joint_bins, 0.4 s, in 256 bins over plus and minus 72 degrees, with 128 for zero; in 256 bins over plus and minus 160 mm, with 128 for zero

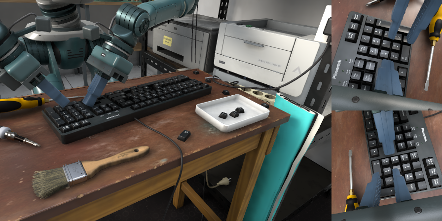R joints 40 61 -52 103 -86 65 -63, 434 -220 48, 8 56 -82, 100 -1 8, 22. L joints 68 5 -89 76 -98 50 -25, 449 -160 33, 1 -58 -82, -100 2 -2, 0. Torso joints 293. Base. Camera 921 -359 289, -64 60 -49, 65 75 7

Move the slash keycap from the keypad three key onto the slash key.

132 122 126 117 132 139 121 51 128 128 128 128 128 128 128 1 128 128 128 128
